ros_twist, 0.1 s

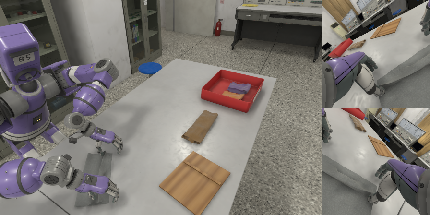R 669 -139 827, 4 3 -100, 80 60 5, 62, tips 15 8 125, 21 85 125, 4 85 125, -12 86 121. L 538 36 827, 4 3 -100, -80 -60 -5, 63, tips 15 -8 124, 21 -86 126, 4 -86 125, -13 -86 121. Base. Camera 1104 -385 1543, -44 68 -59, 85 52 -4

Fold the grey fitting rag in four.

right_twist: {linear: {x: -0.036, y: 0.002, z: 0.011}, angular: {x: 0.12, y: -0.02, z: 0.00}}
right_gripper: {position: 0.062}
right_thumb: {thumb_x: 0.000, thumb_y: 0.000, thumb_z: 0.000}
right_index: {index_x: 0.000, index_y: 0.000, index_z: 0.000}
right_middle: {middle_x: 0.000, middle_y: 0.000, middle_z: 0.000}
right_ring: {ring_x: 0.000, ring_y: 0.000, ring_z: 0.000}
left_twist: {linear: {x: 0.000, y: -0.050, z: 0.010}, angular: {x: -0.02, y: -0.12, z: -0.09}}
left_gripper: {position: 0.063}
left_thumb: {thumb_x: 0.000, thumb_y: 0.000, thumb_z: 0.000}
left_index: {index_x: 0.000, index_y: 0.000, index_z: 0.000}
left_middle: {middle_x: 0.000, middle_y: 0.000, middle_z: 0.000}
left_ring: {ring_x: 0.000, ring_y: 0.000, ring_z: 0.000}
cmd_vel: {linear: {x: 0.000, y: 0.000}, angular: {z: 0.00}}
